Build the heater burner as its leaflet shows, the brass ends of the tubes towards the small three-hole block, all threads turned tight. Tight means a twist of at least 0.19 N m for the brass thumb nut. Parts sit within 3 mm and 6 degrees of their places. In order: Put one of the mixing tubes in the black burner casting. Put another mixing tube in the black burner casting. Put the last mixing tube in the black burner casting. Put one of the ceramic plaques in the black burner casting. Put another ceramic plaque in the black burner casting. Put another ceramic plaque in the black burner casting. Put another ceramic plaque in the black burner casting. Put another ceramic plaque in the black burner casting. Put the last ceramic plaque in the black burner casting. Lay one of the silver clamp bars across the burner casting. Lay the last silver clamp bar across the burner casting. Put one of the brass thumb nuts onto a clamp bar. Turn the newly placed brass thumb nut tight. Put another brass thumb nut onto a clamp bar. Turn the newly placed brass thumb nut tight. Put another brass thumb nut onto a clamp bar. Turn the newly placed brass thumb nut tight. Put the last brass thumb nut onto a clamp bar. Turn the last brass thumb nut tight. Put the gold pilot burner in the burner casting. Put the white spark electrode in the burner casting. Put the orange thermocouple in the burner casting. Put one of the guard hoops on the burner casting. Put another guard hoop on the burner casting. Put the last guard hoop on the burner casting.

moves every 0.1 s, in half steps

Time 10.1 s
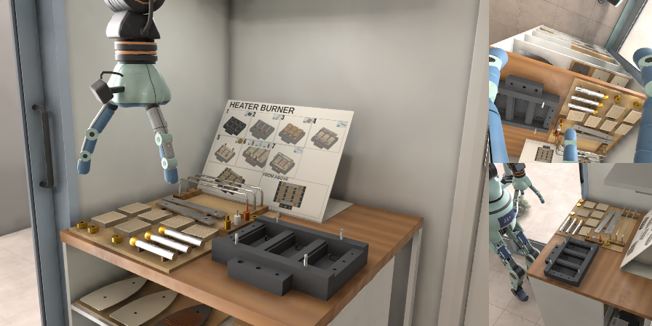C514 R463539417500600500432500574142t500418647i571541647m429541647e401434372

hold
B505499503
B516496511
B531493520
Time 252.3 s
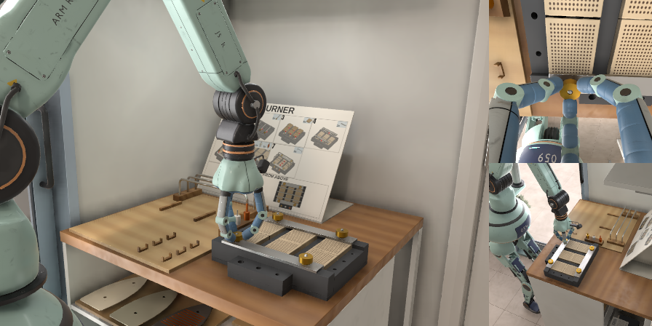C514 R499582455499600500533500406019t500482645i515509645m484508646e459450421

R502500501500618500500t500505498i494497497m507497497
R500500500500622500500t500501499i498499499m503498499
R500500500500604500500t500498500i501500500m499500500
R500500500500520500500t500497500i502501500m498500500
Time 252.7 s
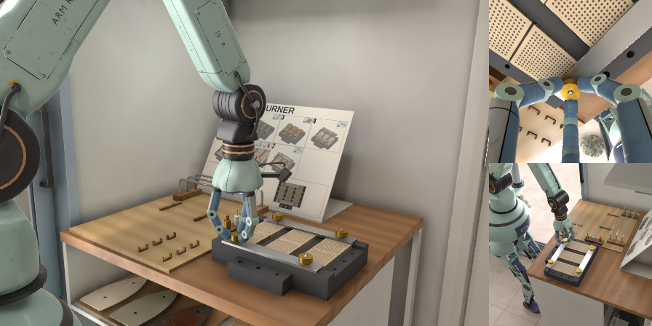C514 R499582455500600501451501413021t500481645i516509646m484510646e459450421

R500500500498430499500
R500500500498390499500
R500502500500382500500
R500500500500382500500
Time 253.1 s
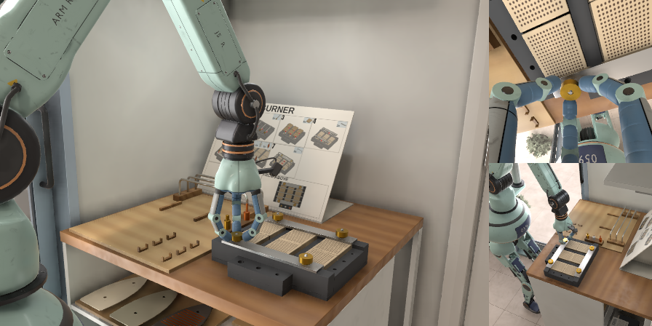C514 R499582455500600500516500401025t500479645i517510646m482510646e459450421

R500500500500380500500i500501500m500501500
R500500500500380500500i501501500m499501500
R500500500500382500500
R500500500500380500500
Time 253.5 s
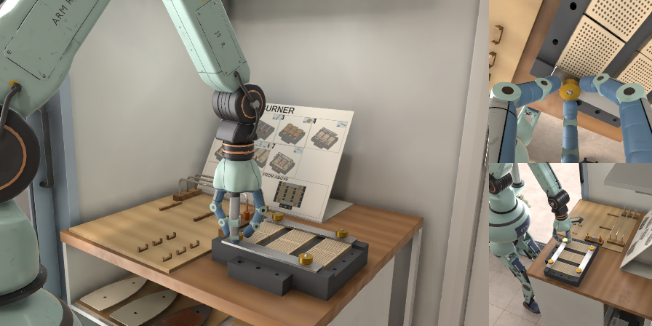C514 R499582455500600500587500451026t500479645i518511646m481510646e459450421

R500500500500380500500t500499501i502501501
R500500500500378500500t500498501m499501501
R500500500500378500500
R500500500500380500500
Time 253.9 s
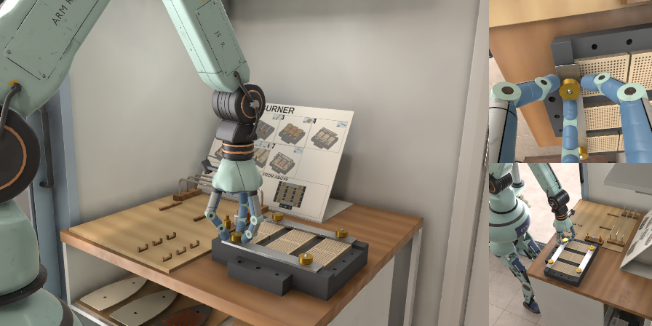C514 R499582455500600500593500538029t500477646i519511646m480511647e459450421

R500500500500380500500
R500500500500382500500
R500500500500382500500
R500500500498382499500
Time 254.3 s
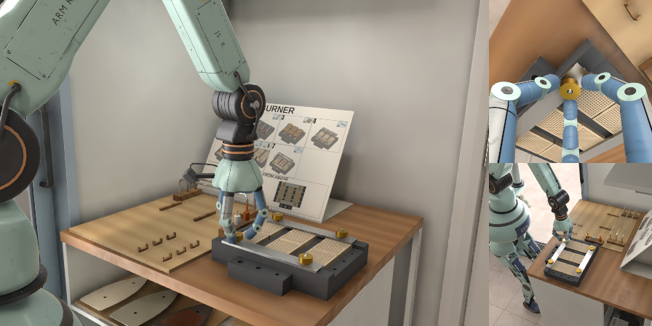C514 R499582455500600500528500596029t500477646i519511646m480511647e459450421

R500500500498380499500
R500500500500382500500
R500500500500382500500
R500500500500382500500
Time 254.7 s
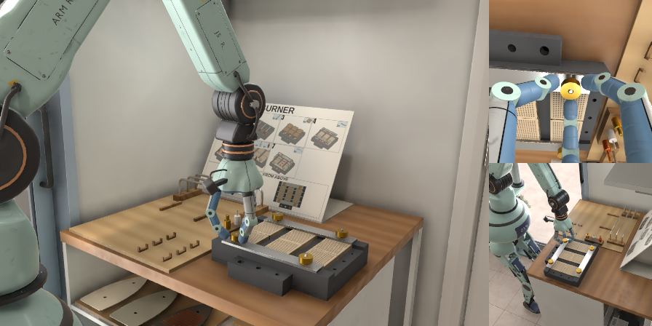C514 R499582455500600500443500582029t500477646i519512646m480511647e459450421

R500500500500380500500
R500500500500380500500
R500500500500380500500t500504500i496497500m505497499
R500500500500382500500
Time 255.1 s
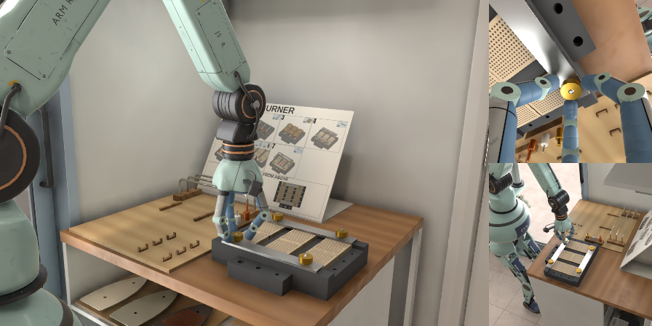C514 R499582455500600500400500506028t500478646i519511647m481511647e459450421

R500500500501390498500t500504500m505497500
R500500500501430498500t500504500i500500499m503498500
Rt500502499i496498498m503499498
Rt500504498i492495496m507497496
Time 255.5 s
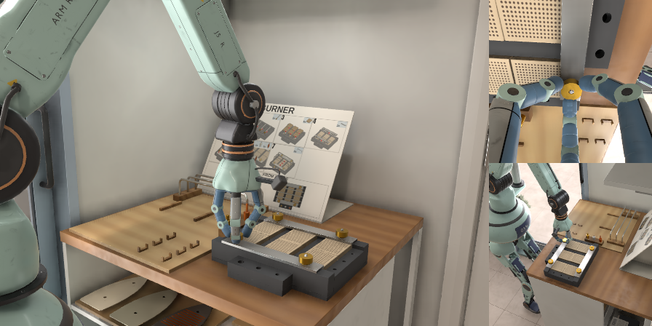C514 R499582455500600501411500454021t500482647i517510646m484508647e459450421

Rt500506497i490494496m509496495
R501500498500508500500t500504498i493496497m507497497
R501500498500550500500
R500500500500594500500
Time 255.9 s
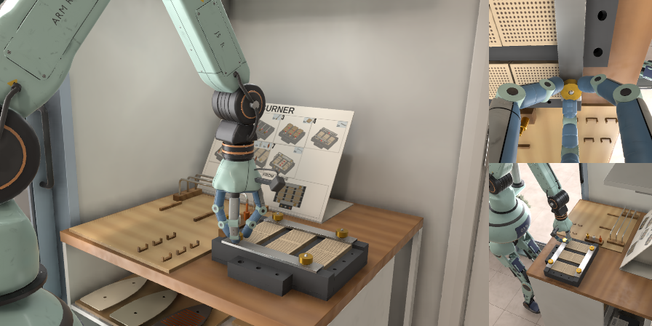C514 R499582455500600500405500469020t500482646i516509646m484508646e459450421

R500500500499614502500t500505498i492496496m508496496
R500500500499620502500i491495496m509496496
R500500500500618500500t500507497i489495495m510495495
R500500500500620500500
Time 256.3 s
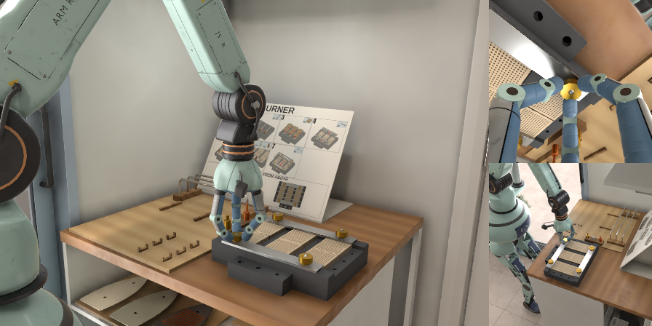C514 R499582455500600500415500553019t500482646i516508646m485508646e459450421

R500500500500620500500
R500500500500618500500
R500500500500620500500
R500500500502618501500
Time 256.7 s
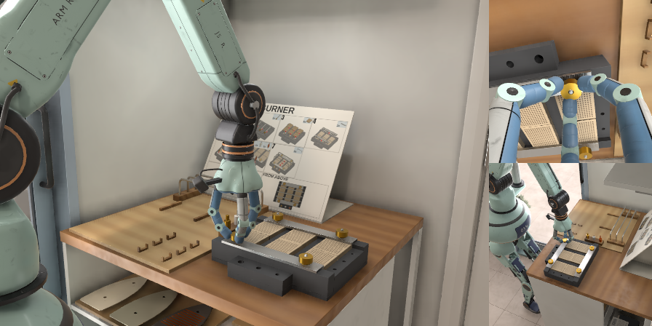C514 R499582455500600500488500599019t500482646i516508646m485508646e459450421

R500500500502620501500
R500500500500620500500
R502500501500620500500
R502500501500620500500
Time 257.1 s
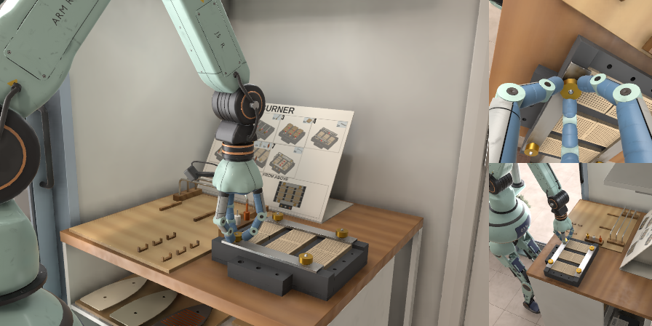C514 R499582455500600500571500571019t500482646i516508646m485507646e459450421

R502500501500618500500
R502500501500618500500
R502500501500618500500
R502500501500620500500i489496495m509497496
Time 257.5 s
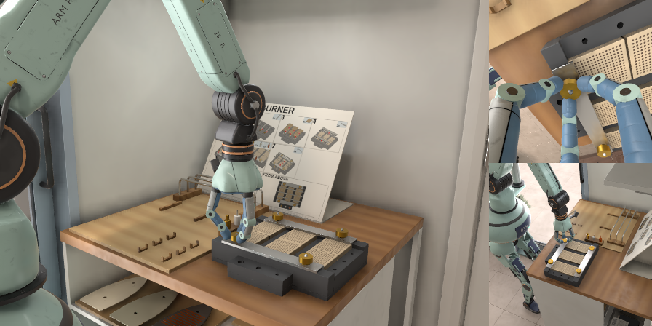C514 R499582455500600500599500489019t500482646i516508646m485507646e459450421

R502500501500620500500
R502500501500620500500
R502500501500620500500
R503500500500618500500
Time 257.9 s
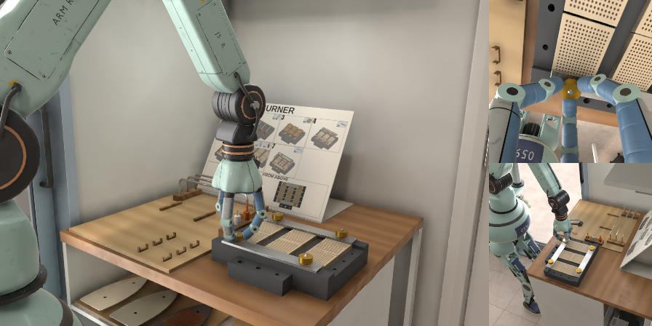C514 R499582455500600500553500415019t500482646i515509646m484508646e459450421

R503500500500618500500
R503500500500620500500t500505498i492497497m507497497
R503500500500620500500t500502499i498499499m503499499
R501500498498604499500t500499500i501500500m499500500
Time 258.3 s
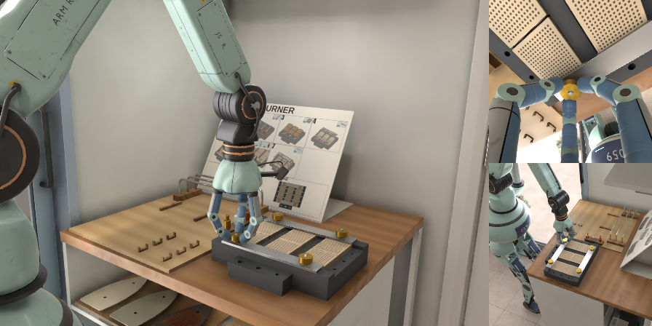C514 R499582455499600500467500406020t500482646i515509646m484508646e459450421

R500500500498520499500t500497500i503501500m498501500
R500500500500430500500t500497500
R500500500500388500500
R500500500500382500500i501501500
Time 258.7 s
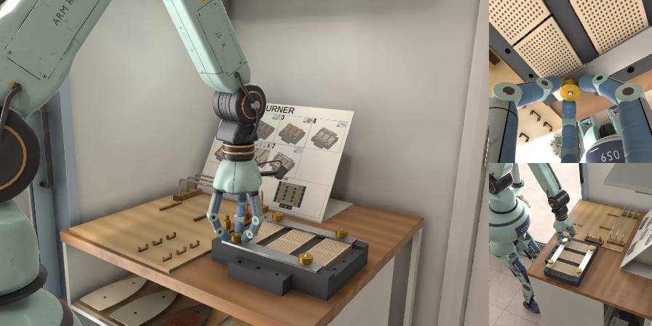C514 R499582455500600500494500400025t500479646i518510646m481509646e459450421

R500500500500382500500m500501499
R500500500500380500500i501501500m499502500
R500500500500380500500t500499500
R500500500502382501500i501501500
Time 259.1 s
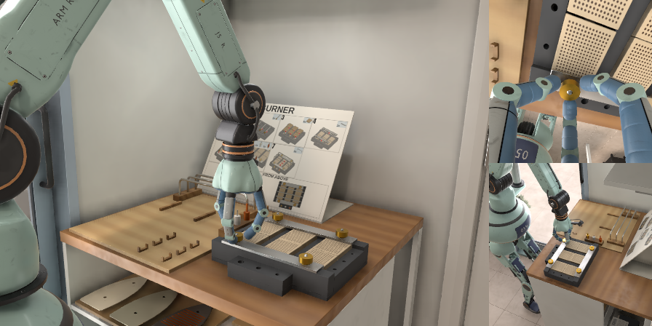C514 R499582455500600500574499433027t500478646i518511646m481510646e459450421

R500500500502380501500t500499501
R500500500500380500500i501501501
R500500500500382500500
R500500500500382500500m499501500
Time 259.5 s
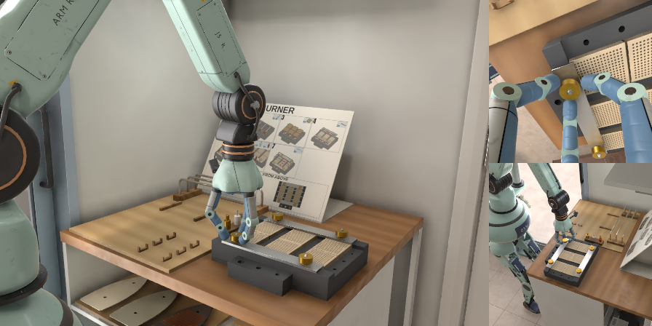C514 R499582455500600500599500516029t500477647i520512647m481511646e459450421

R501500498500380500500
R500500500500380500500
R500500500500382500500
R500500500500380500500
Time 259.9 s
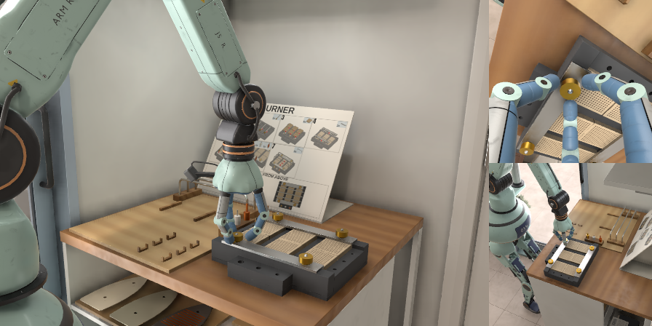C514 R499582455500600500549500587030t500477647i520512647m480511646e459450421

R500500500500380500500
R500500500500382500500
R500500500500380500500
R500500500500382500500
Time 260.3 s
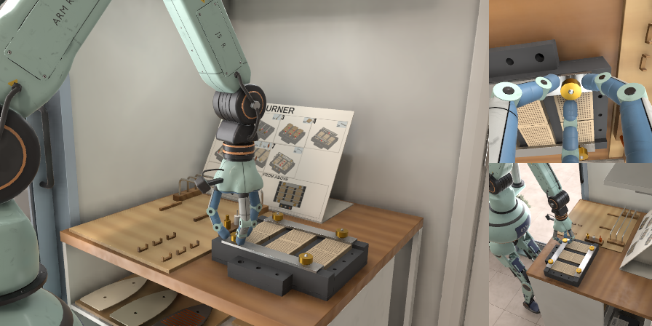C514 R499582455500600500462500592030t500477647i520512647m480511646e459450421

R500500500501382498500
R500500500501382498500
R500500500500380500500
R500500500500380500500t500506500i495497500m504498501
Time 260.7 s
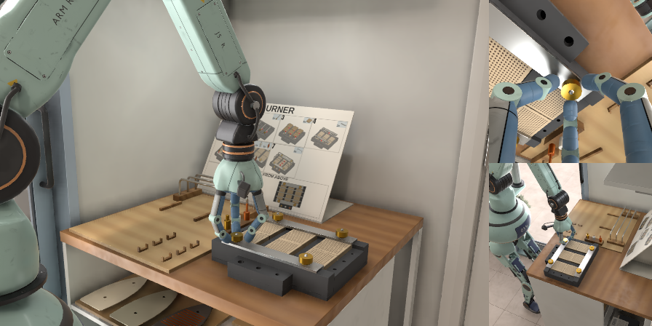C514 R499582455500600500404500529030t500477647i520512647m480511646e459450421

R500500500500380500500
R500500500500388500500t500506500i495497500
R500500500500432500500t500501499i498499499m503499499
R500500500501474498500t500504498i495497497m505497497
